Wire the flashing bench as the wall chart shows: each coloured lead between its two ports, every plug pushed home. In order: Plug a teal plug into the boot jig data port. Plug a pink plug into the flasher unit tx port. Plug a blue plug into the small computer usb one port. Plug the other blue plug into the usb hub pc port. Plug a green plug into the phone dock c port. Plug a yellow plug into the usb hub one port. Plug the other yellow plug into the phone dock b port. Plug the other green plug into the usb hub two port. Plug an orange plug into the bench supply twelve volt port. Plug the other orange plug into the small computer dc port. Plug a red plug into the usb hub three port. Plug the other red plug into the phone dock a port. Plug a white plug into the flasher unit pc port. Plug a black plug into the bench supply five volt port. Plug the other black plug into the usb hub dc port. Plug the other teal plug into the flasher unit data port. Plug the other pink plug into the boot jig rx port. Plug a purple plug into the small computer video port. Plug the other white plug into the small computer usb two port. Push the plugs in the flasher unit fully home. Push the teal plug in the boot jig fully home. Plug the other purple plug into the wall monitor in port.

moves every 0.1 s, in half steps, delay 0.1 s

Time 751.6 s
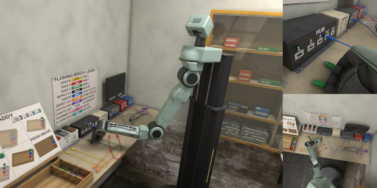C518 R424706583457590509521500598000t523545628i525563631m508553584r486549575e531663557

Rm500500496r500501497
R502498501m500500496r500501497
R502486501
R500470500i501495497m500501497r500501497
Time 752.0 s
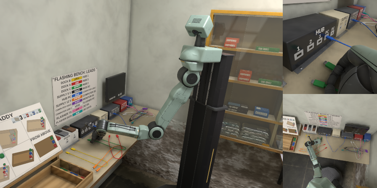C518 R424705583457590509521500598000t522545629i525562631m508553579r486550571e532663557

R499458498500502500500t500503499i501497498
R495454485490506501500m500500501r500501500
R489456470480512504500m500499503r500500502
R485470456476516505500m500499504r500500503
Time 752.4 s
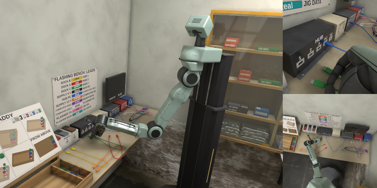C518 R424696580456590506524506597000t522545629i526562631m508553578r486551569e530662557

R482486447475518506500i500496498m500500502
R480494441473518506500t500504498r500500501
R479498444471518509500i501495497m500501498r500500498
R474508456471518509500t501505498m500501497r500501497
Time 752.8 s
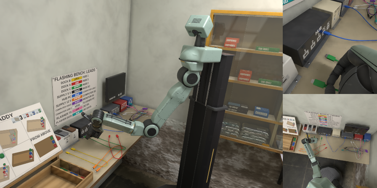C518 R420693568452588495536525590000t522545629i525562631m508553580r486550572e523658554

R471516471474516510500t501506497i501494496
R480512487483510507500m500500498r500501498
R495504497m500500498
Rt501505498i501495497
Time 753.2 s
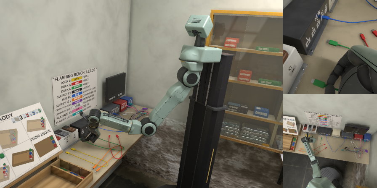C518 R415695562447583487543541581000t522545629i525562631m508554577r486552568e519656554

Rt501503498i501497498m499500500
Rm500500503r500499502
Rm500499504r500499503
R495502504503500497500t500503499m500499504r500499504
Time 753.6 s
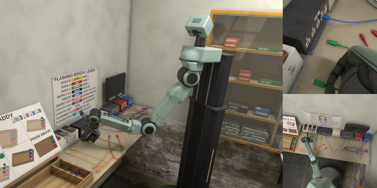C518 R415695562446583486543541581000t522545629i526562631m508554578r486551569e519656554

R481504514514498492500
R467504522523498487500
R462504526526498484500m500500501r500499501
R466502525523498487500t500504498i500496498
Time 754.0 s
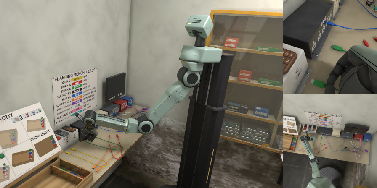C518 R410696566453588496544528585000t522545629i526562631m508553581r486550572e513652553

R476500518512498492500m500500499r500500499
R486500510t501505498m500501498r500501498
R493498506t501504498m500501497r500501497
Rt501503499i501497498m500500499r500500499
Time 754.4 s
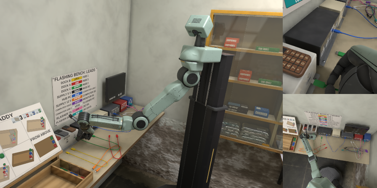C518 R406697569457590503544518588000t522545629i525562631m508553580r486550571e505645552

Rm500499501r500500501
Rm500499502r500499502
Rm500500502
hold
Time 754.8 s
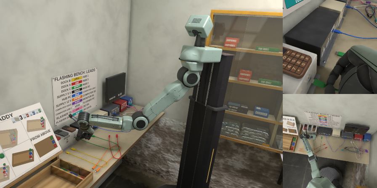C518 R405697570457590503544518588000t522545629i526562631m508552580r486550572e505645552

hold
R495500504500502500500
R489500505
R489498505
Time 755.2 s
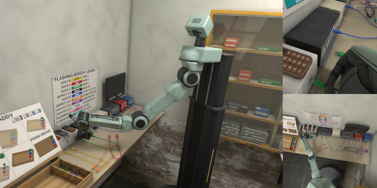C518 R405697570457590503545518587000t522545629i526562631m508553581r486550572e504644552

Rr500500501
Rt501504498r500501500
Ri501495498m500500499r500501499
Rt501505497i501495497m500500498r500501498
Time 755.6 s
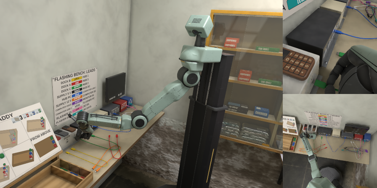C518 R404696570457590503545518587000t522545629i526563631m508553581r486550572e503643552

Ri501494497m500500497r500501497
Rt501506497m500500497r500501497
Rm500501497
hold
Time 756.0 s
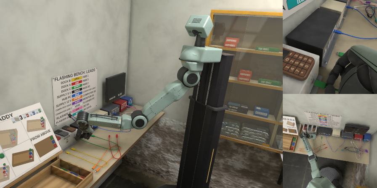C518 R404696570457590503545518587000t522545629i526563631m508553578r486551569e503643552

R496500501t501507496i501493495r500500499
R490500503t501509495i501491494
R487500506t501510495
R487498506
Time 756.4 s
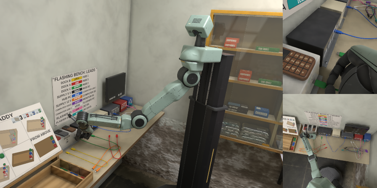C518 R404697571457590503545518587000t522545629i525563631m508554576r486551568e503643552

hold
hold
R487498506
R483498507
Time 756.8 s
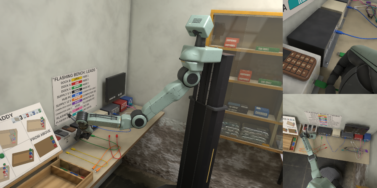C518 R403697571457590503545518587000t521545629i525563631m508554576r486551568e502642552

R479496506501500502500
R481496506
hold
hold
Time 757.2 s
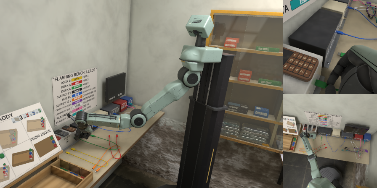C518 R402696571457590504545518587000t521545629i525563631m508554576r486551568e501641552

R481498508
hold
Rt502508496i502491495m500500499
R489498503t501504498i501496498
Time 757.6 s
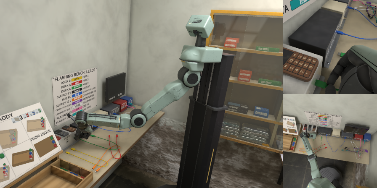C518 R402696571457590504545518587000t521545629i525563631m508554576r486551568e501641552

R496498501t500499500i500500501m500500501
R498500501i500501500m500500501
R498500501t500499500
Rt500498500i500502500
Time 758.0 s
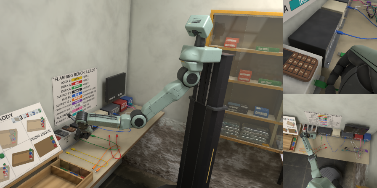C518 R402696571457590503545518587000t521545629i525563631m508554577r486551568e502642552

R498500499t500497500i499503500
Rt500494500i498508500m500499502r500499502
Rt501494500i498513500m500499506r500498506
R500498500t501496500m500499509r500499506
